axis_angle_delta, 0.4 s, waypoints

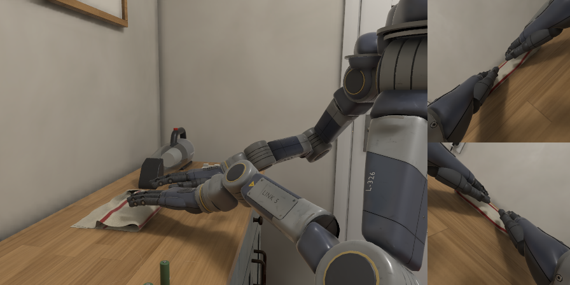R 532 -66 870, 44 13 -89, 86 23 45, 29, tips 56 104 74, 27 143 97, 4 153 102, -18 144 98, -40 123 85. L 524 74 870, 44 -11 -89, -86 22 -45, 28, tips 55 -104 74, 27 -141 100, 5 -153 102, -18 -145 98, -40 -123 85. Base. Camera 240 751 1178, 25 -96 -16, -97 -25 0

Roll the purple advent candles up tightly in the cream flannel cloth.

right position: 0.9 0.1 -2.7; rotation: -0.57 -0.82 0.01 0.3; gripper: 3.0; thumb: 0.0 0.0 0.0; index: 0.0 0.0 0.0; middle: 0.0 0.0 0.0; ring: 0.0 0.0 0.0; little: 0.0 0.0 0.0
left position: 0.6 0.0 -2.8; rotation: 0.69 -0.69 0.23 0.1; gripper: 2.8; thumb: 0.0 0.1 0.0; index: 0.0 -0.2 -0.4; middle: 0.0 0.0 0.0; ring: 0.0 0.0 0.0; little: 0.0 0.0 0.1
base: 0.0 0.0 0.0
